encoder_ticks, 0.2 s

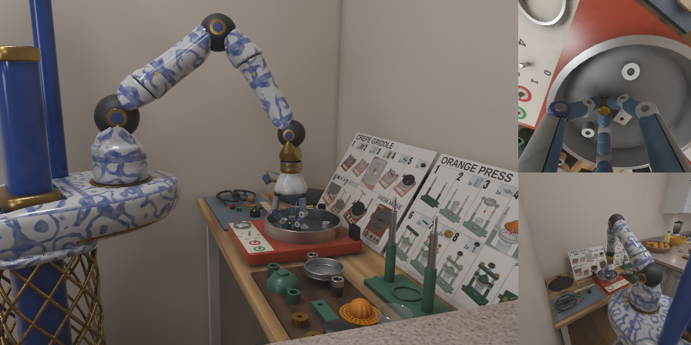R joints 21 46 -17 107 23 31 -32, 428 -258 57, 0 -1 -100, 93 -37 0, 10, tips 0 -13 145, 11 6 145, -12 6 145. Torso joints 576. Base. Camera -349 -1110 462, 60 77 -22, 79 -62 0
2291,2567,1854,3264,2311,2398,1686,10,0,-13,145,11,6,145,-12,6,145,576,0,0,2048

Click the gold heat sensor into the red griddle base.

2291,2569,1855,3265,2312,2396,1686,0,0,1,138,-8,-5,133,7,-5,133,575,0,0,2048
